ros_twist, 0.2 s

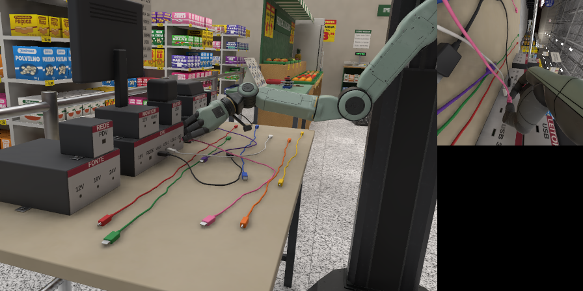R 237 -719 58, 6 -81 -59, 100 3 7, 3, tips 21 40 129, 24 70 132, 8 54 75, -14 52 66. Base. Camera 1298 -285 341, -93 -28 -25, -30 95 4

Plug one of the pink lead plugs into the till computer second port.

twist: {linear: {x: -0.005, y: -0.018, z: -0.057}, angular: {x: 0.04, y: -0.13, z: -0.09}}
gripper: {position: 0.000}
thumb: {thumb_x: 0.000, thumb_y: 0.000, thumb_z: 0.000}
index: {index_x: 0.000, index_y: 0.000, index_z: 0.000}
middle: {middle_x: 0.000, middle_y: 0.000, middle_z: 0.000}
ring: {ring_x: 0.000, ring_y: 0.000, ring_z: 0.000}
cmd_vel: {linear: {x: 0.000, y: 0.000}, angular: {z: 0.00}}
